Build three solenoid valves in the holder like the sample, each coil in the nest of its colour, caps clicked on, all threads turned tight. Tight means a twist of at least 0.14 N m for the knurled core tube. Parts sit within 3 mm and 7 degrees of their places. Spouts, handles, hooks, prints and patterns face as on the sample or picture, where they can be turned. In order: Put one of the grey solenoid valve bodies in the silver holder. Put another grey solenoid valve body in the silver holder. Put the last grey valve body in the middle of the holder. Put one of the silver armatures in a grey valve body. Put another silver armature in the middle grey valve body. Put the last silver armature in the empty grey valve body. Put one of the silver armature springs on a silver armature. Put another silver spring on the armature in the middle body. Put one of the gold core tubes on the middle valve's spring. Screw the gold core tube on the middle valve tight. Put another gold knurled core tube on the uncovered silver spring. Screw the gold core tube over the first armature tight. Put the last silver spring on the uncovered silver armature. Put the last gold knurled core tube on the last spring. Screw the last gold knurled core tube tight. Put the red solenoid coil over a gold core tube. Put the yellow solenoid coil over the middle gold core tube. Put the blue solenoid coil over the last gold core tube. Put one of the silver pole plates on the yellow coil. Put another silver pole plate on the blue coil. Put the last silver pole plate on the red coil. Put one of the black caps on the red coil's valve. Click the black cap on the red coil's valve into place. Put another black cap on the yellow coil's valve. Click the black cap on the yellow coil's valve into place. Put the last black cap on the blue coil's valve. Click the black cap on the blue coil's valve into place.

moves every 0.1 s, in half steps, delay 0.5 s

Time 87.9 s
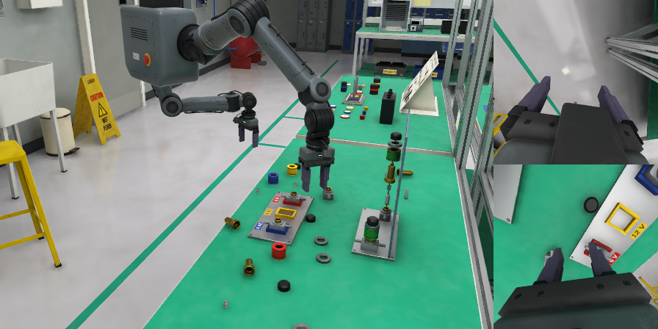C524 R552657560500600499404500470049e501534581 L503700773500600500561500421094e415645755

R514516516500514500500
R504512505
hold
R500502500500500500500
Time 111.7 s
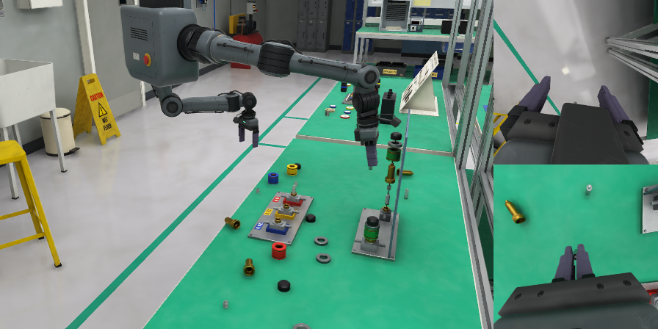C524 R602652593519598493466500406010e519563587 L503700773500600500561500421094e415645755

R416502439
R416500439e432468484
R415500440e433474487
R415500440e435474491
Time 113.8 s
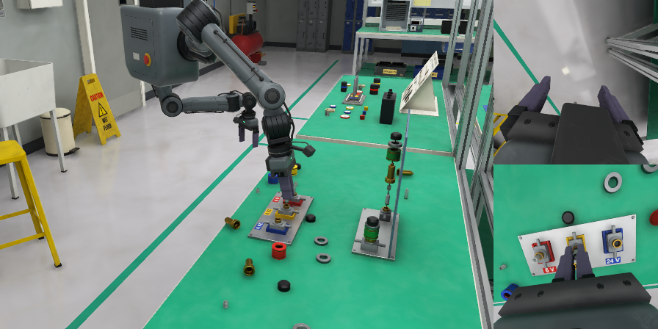C524 R530656542519598493466500406010e466536572 L503700773500600500561500421094e415645755

R500512500
R500508500
hold
hold
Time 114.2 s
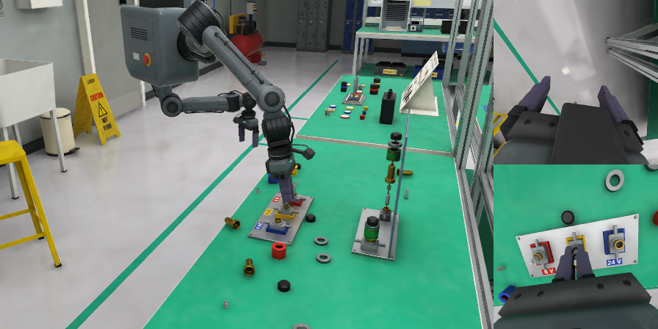C524 R530658542519598493466500406010e467538571 L503700773500600500561500421094e415645755

R500500500500500500516
hold
hold
hold
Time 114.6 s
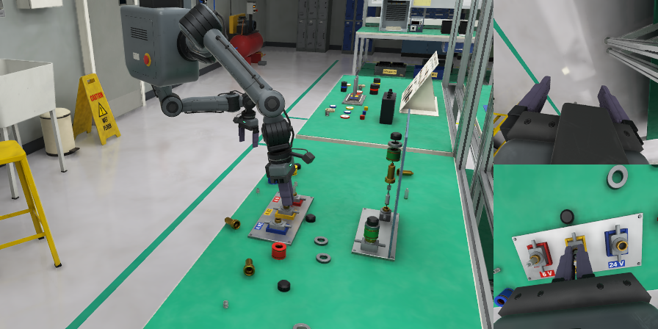C524 R530661542519598493466500406010e468539571 L503700773500600500561500421094e415645755

hold
hold
hold
hold
R500484500
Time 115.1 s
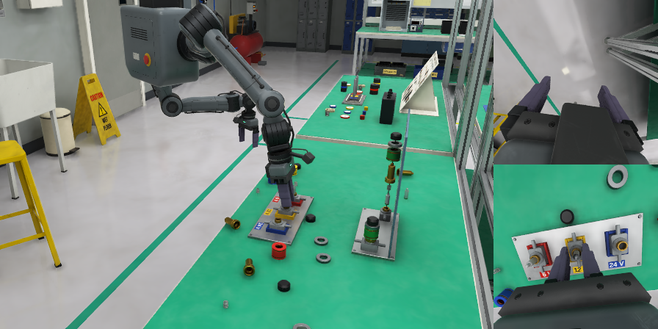C524 R530661542519598493466500406026e468539571 L503700773500600500561500421094e415645755

R500464500
R501446498
R504434500500500500503e480464513
R516426505499500497500e480464513
R533424511499500494500e489466514
R561438519497500493500e511480509
R585456526497500493500
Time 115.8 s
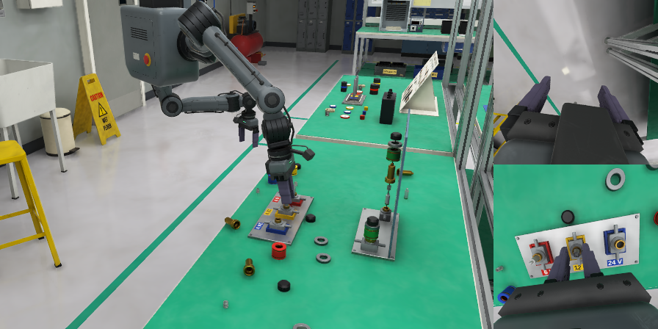C524 R530657542519598493466500406026e467537571 L503700773500600500561500421094e415645755

R596474531498500492500
R600488531498500492500
R600496531498500492500
R602500532498500492500
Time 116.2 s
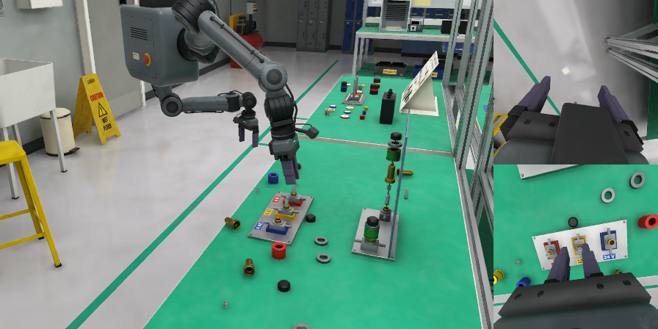C524 R534641543521597492466500406026e463529575 L503700773500600500561500421094e415644755

R602500532495500492500e564534499
R600500531495500492500e563534504
R600500531496500491500
R600500531498500492500
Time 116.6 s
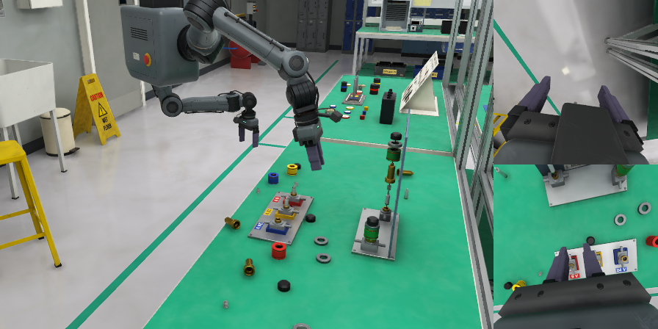C524 R554635550527596490466500406029e472529575 L503700773500600500561500421094e415645755

R600500531498500492500
R600502531496500491500
R602506532496500491500
R600512531496500491500
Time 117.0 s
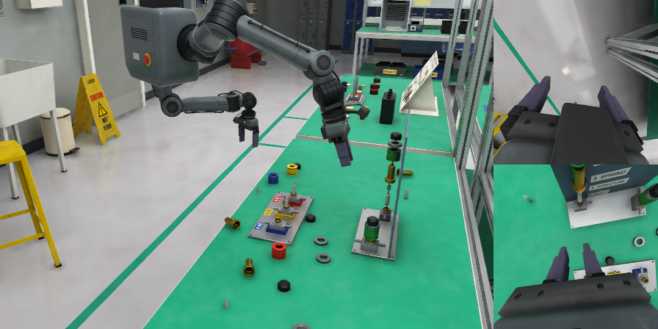C524 R576634557532594488466500406029e487536575 L503700773500600500561500421094e415645755

R596526531495500492500
R590540529495500492500
R574560524496500491500
R559574518496500491500
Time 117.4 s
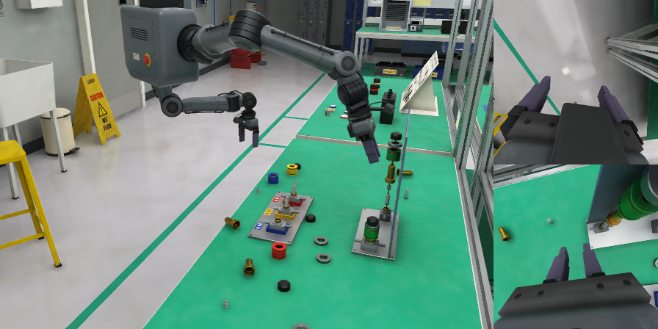C524 R599635563538591486466500406029e503544579 L503700773500600500561500421094e415645755

R536572510497500493500
R518558504497500493500
R507536500
R503520499
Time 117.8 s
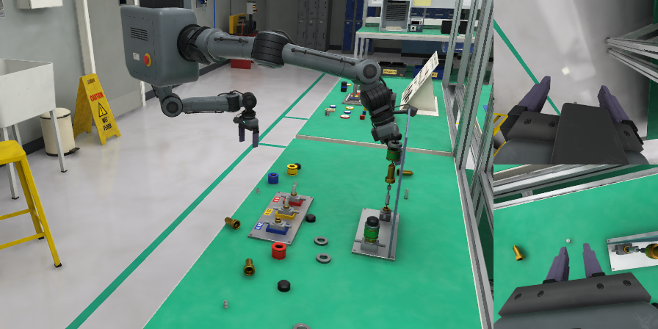C524 R620640570543589484466500406029e518560586 L503700773500600500561500421094e415645755

hold
R500502500
hold
hold
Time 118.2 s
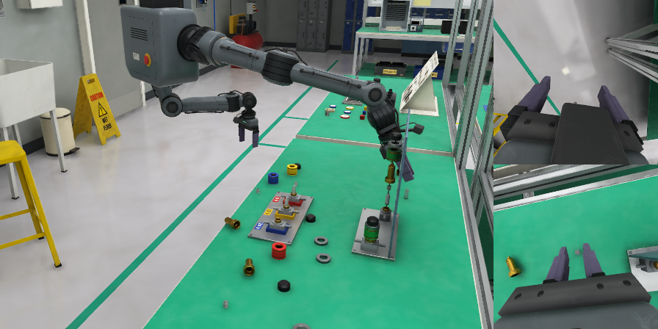C524 R629655573547586483466500406029e525572593 L503700774500600500561500421094e415645755

R500512500
R502524501
R502532501
R500534500
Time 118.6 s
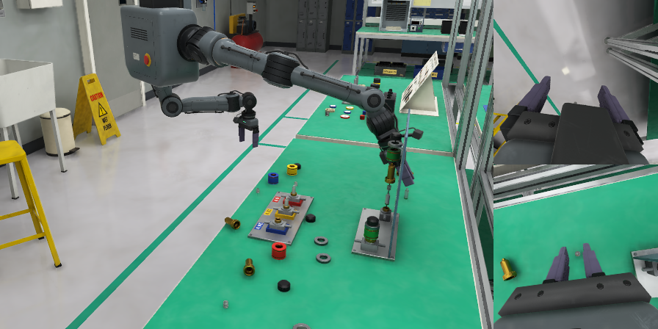C524 R629658573548586482466500406029e525574594 L503700773500600500561500421094e415645755

R498530499
R500520500
R500510500
hold
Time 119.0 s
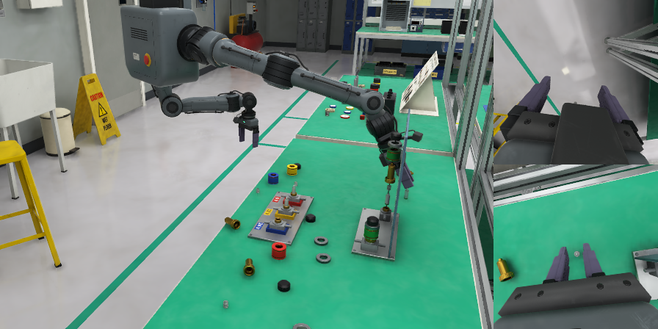C524 R629661573548586482466500406029e526575594 L503700773500600500561500421094e415645755

hold
R500498500500500500471
hold
R500500500
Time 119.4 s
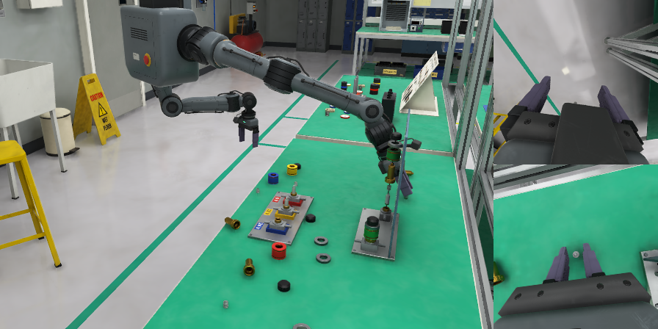C524 R629667573548586482466500406029e527579596 L503700773500600500561500421094e415645755

hold
hold
hold
hold
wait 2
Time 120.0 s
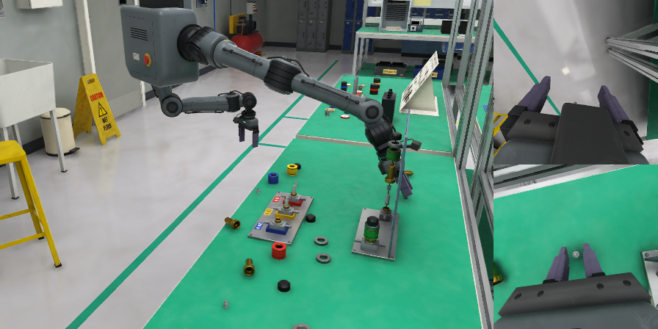C524 R629667573548586482466500406029e527579596 L503700773500600500561500421094e415645755

hold
R500482500
R500462500
R498440496500502500500
R490426494
R468420483500504500500
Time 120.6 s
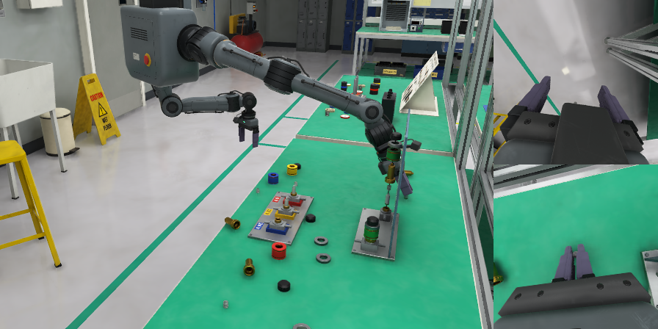C524 R629667573548586482466500406010e527579596 L503700773500600500561500421094e415645755

R444424473500506500500
R424442463500506500500e437404454
R411462457502506501500
R403482455502506501500
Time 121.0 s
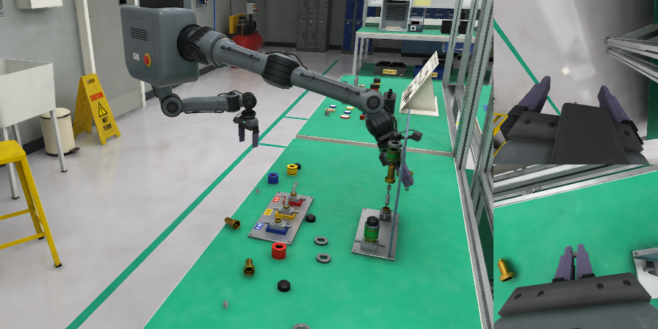C524 R628657573548586482465500406010e525574594 L503700773500600500561500421094e415645755

R400492453502506501500
R400498453502506501500
R401500451500506500500
R403500452500506500500e436460486
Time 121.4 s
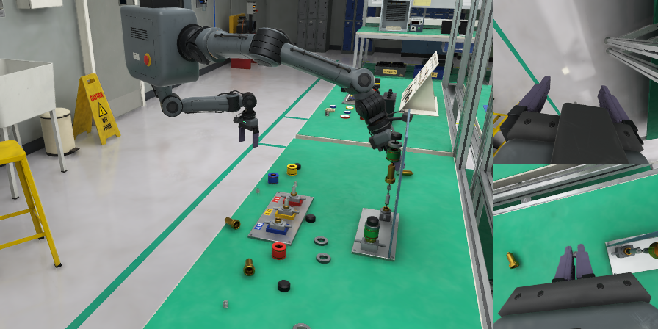C524 R615643566548585479461500408010e515556584 L503700773500600500561500421094e415645755

R402500454500506500500
R402500454500506500500
R401500451500506500500
R403500452502506501500
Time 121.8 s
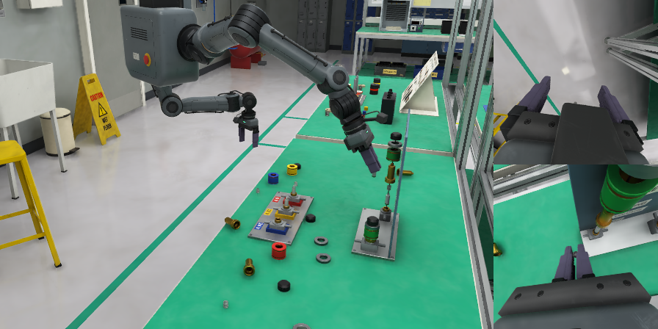C524 R593641556546586478457500410010e501540579 L503700773500600500561500421094e415645755

R403500452502506501500e441480497
R403500452499506502500e438484497
R403500452500506500500e442486499
R403504452500506500500e447488502
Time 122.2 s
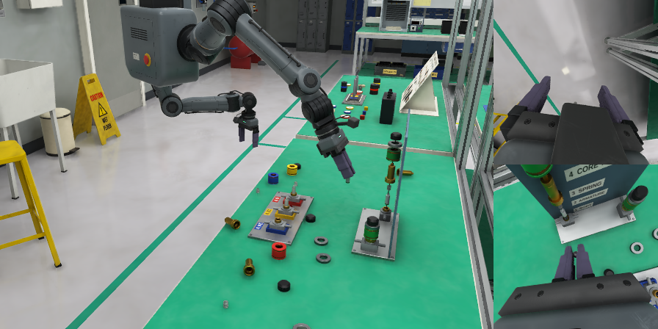C524 R571641545546585475452500412010e487531577 L503700773500600500561500421094e415645755

R403510452500506500500e465488504
R408524455500506500500e497488505
R416536458500506500500e510502499
R441548471e506522490
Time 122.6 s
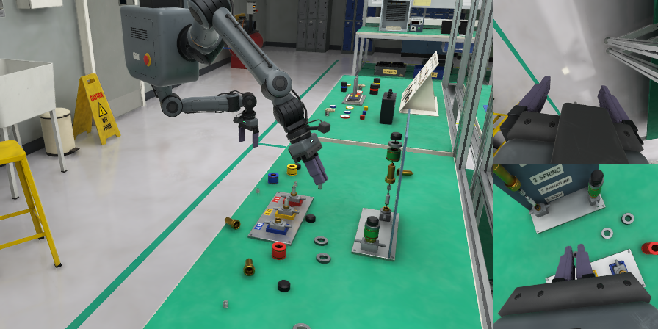C524 R550641535544586473448500414010e473526576 L503700773500600500561500421094e415645755

R467552485499504502500e503534483
R487538494e501528487
R498522499e504516493
Re504506498
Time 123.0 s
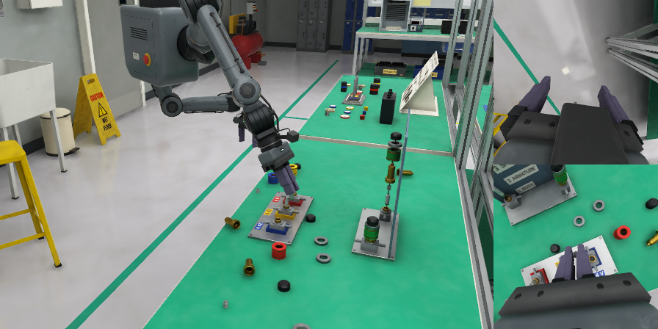C524 R529645525543586472444500417010e467524577 L503700773500600500561500421094e415644755

R500502500
hold
hold
R502508501
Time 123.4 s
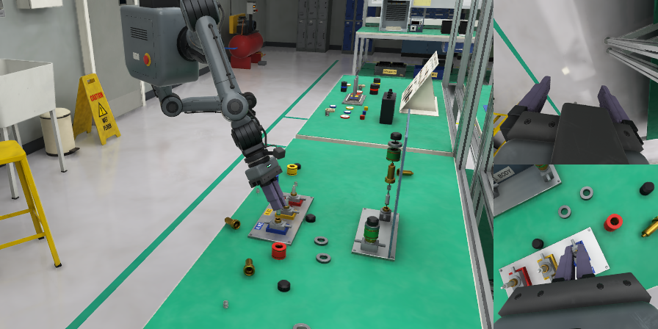C524 R522654522542586470443500418010e467529574 L503700774500600500561500421094e415645755

R500516500
R500518500
R500514500
R500514500
R500512500
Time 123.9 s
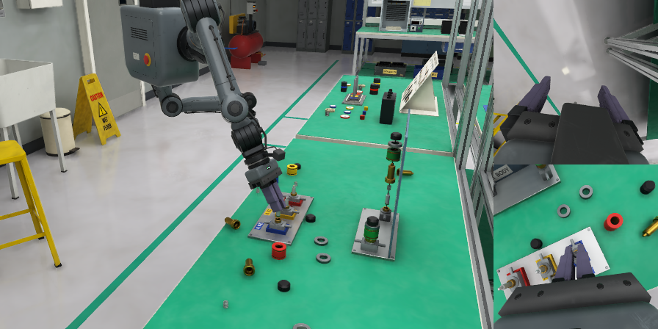C524 R522655522542586470442500418010e468530574 L503700773500600500561500421094e415645755

R500508500
hold
R500500500
hold
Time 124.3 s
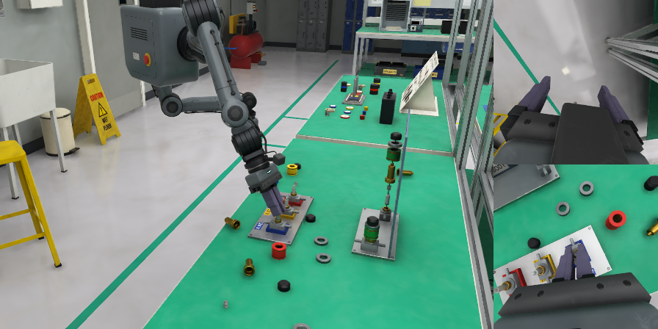C524 R522658522542586470442500418010e469533573 L503700773500600500561500421094e415645755

R500500500501500498515
hold
R500500500500500500500
hold
hold
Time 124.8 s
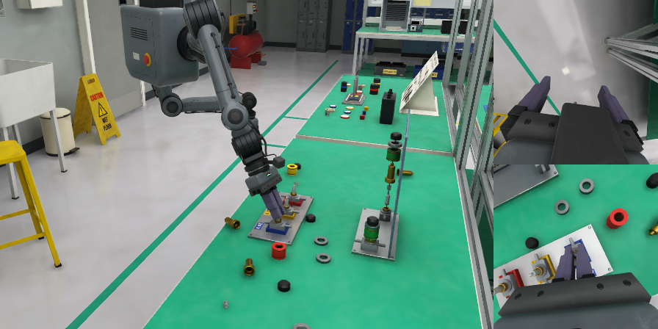C524 R522660522542586470442500418010e469534572 L503700773500600500561500421094e415645755

hold
hold
R500484500
R500466504
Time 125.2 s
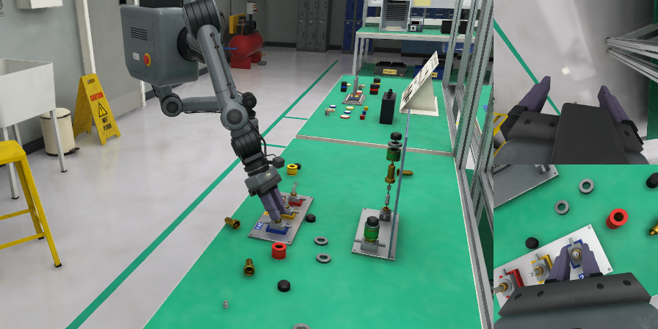C524 R522660522542586470442500418025e469534572 L503700773500600500561500421094e415645755

R495458520502500504500
R491458541506500509504
R486472569509500515500e521442531
R480488593513500517500e539444536
R478498604515500518500e534454533
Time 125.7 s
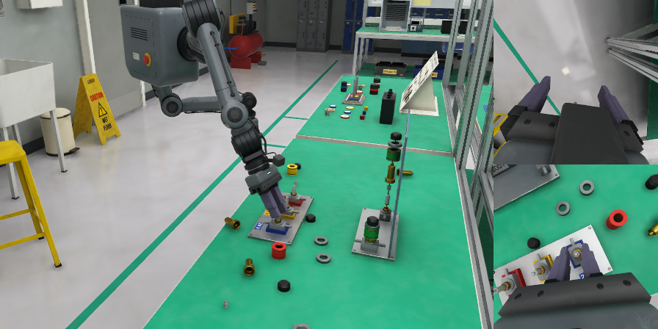C524 R522657522542586471442500418025e469533573 L503700773500600500561500421094e415645755

R478500604513500520500e521464527
R478502604513500520500
R478502604515500518500
R479506602515500518500
